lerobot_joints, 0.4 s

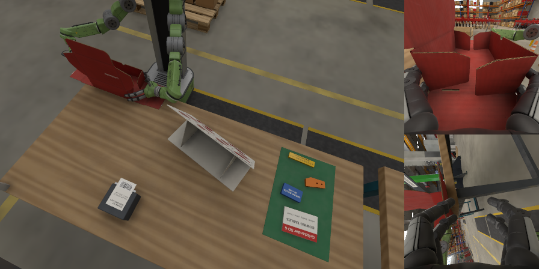R joints 47 -11 53 47 115 -123 132, 507 -310 749, 58 76 -29, -22 -20 -95, 60, tips 18 -38 146, 18 38 147, -18 38 146, -18 -38 147. L joints 21 26 42 17 132 -143 45, 584 145 831, -2 -98 -19, -100 2 0, 126, tips 19 93 131, 18 -90 137, -18 -88 138, -18 94 135. Torso joints 539. Base. Camera 1162 740 1716, -43 -12 -89, -36 93 4
{"right_j1.pos": 47.2, "right_j2.pos": -11.1, "right_j3.pos": 53.1, "right_j4.pos": 47.4, "right_j5.pos": 115.1, "right_j6.pos": -122.8, "right_j7.pos": 131.7, "right_grip.pos": 47, "right_thumb_x.pos": 18.5, "right_thumb_y.pos": -37.8, "right_thumb_z.pos": 146.4, "right_index_x.pos": 18.4, "right_index_y.pos": 37.7, "right_index_z.pos": 147.0, "right_middle_x.pos": -18.4, "right_middle_y.pos": 37.7, "right_middle_z.pos": 146.5, "right_ring_x.pos": -18.4, "right_ring_y.pos": -37.5, "right_ring_z.pos": 146.7, "left_j1.pos": 20.9, "left_j2.pos": 26.0, "left_j3.pos": 41.7, "left_j4.pos": 16.6, "left_j5.pos": 131.9, "left_j6.pos": -142.7, "left_j7.pos": 45.5, "left_grip.pos": 100, "left_thumb_x.pos": 18.6, "left_thumb_y.pos": 93.5, "left_thumb_z.pos": 131.5, "left_index_x.pos": 18.4, "left_index_y.pos": -89.7, "left_index_z.pos": 137.0, "left_middle_x.pos": -18.4, "left_middle_y.pos": -88.5, "left_middle_z.pos": 137.7, "left_ring_x.pos": -18.4, "left_ring_y.pos": 94.0, "left_ring_z.pos": 134.7, "t1.pos": 539.2, "forward.pos": 0.0, "left.pos": 0.0, "turn_left.pos": 0.0}

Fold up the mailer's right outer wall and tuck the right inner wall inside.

{"right_j1.pos": 41.9, "right_j2.pos": -16.7, "right_j3.pos": 52.6, "right_j4.pos": 52.0, "right_j5.pos": 109.9, "right_j6.pos": -113.9, "right_j7.pos": 126.7, "right_grip.pos": 47, "right_thumb_x.pos": 18.5, "right_thumb_y.pos": -38.2, "right_thumb_z.pos": 146.8, "right_index_x.pos": 18.4, "right_index_y.pos": 38.1, "right_index_z.pos": 147.2, "right_middle_x.pos": -18.4, "right_middle_y.pos": 37.8, "right_middle_z.pos": 146.7, "right_ring_x.pos": -18.4, "right_ring_y.pos": -38.1, "right_ring_z.pos": 146.9, "left_j1.pos": 20.9, "left_j2.pos": 26.1, "left_j3.pos": 41.2, "left_j4.pos": 16.7, "left_j5.pos": 132.0, "left_j6.pos": -142.5, "left_j7.pos": 44.8, "left_grip.pos": 100, "left_thumb_x.pos": 18.5, "left_thumb_y.pos": 87.6, "left_thumb_z.pos": 134.7, "left_index_x.pos": 18.4, "left_index_y.pos": -68.0, "left_index_z.pos": 147.0, "left_middle_x.pos": -18.4, "left_middle_y.pos": -54.0, "left_middle_z.pos": 150.0, "left_ring_x.pos": -18.4, "left_ring_y.pos": 40.0, "left_ring_z.pos": 151.7, "t1.pos": 539.0, "forward.pos": 0.1, "left.pos": 0.0, "turn_left.pos": 0.0}
